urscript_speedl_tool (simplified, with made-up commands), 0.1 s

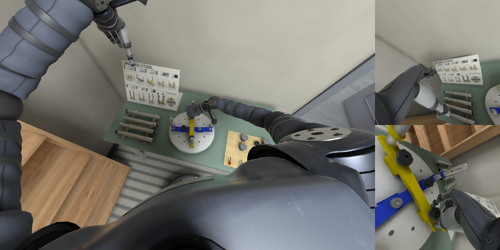R 31 734 460, -9 93 36, -97 0 -25, 7, tips 3 31 125, 30 62 126, 7 45 69, -10 40 63, -22 41 56. L -211 280 447, 0 100 0, 34 0 -94, 96, tips 15 12 123, 21 -106 124, 4 -106 125, -13 -107 122, -28 -104 102. Base. Head -20 62. Camera 819, 0 88 47, 100 0 0

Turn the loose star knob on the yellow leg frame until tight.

right: speedl(in_tool([0.000, 0.000, 0.000, 0.00, 0.00, 0.00]), a=5)
right: rq_move(255)
right: set_thumb([0.011, 0.004, -0.019])
right: set_index([-0.007, 0.003, -0.009])
right: set_middle([0.000, 0.000, 0.000])
right: set_ring([0.000, 0.000, 0.000])
right: set_little([0.000, 0.000, 0.000])
left: speedl(in_tool([0.000, 0.000, 0.000, 0.00, 0.00, 0.00]), a=5)
left: rq_move(0)
left: set_thumb([0.000, 0.000, 0.000])
left: set_index([0.000, 0.000, 0.000])
left: set_middle([0.000, 0.000, 0.000])
left: set_ring([0.000, 0.000, 0.000])
left: set_little([0.000, 0.000, 0.000])
set_base([0.000, 0.000, 0.00])
set_head([0.00, 0.00])
